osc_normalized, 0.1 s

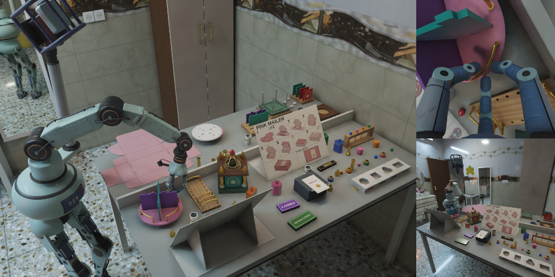R 517 221 79, -12 -33 -94, 23 91 -35, 18, tips 0 -17 147, 15 9 146, -14 8 146. Base. Camera 1266 -909 1271, -36 75 -56, 91 41 -4

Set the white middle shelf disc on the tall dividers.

[-0.009, 0.001, 0.143, 0.006, -0.006, 0.007, 0.71, 0.000, -0.020, -0.001, 0.013, 0.008, -0.001, -0.018, 0.009, 0.000, 0.000, 0.000, 0.000]
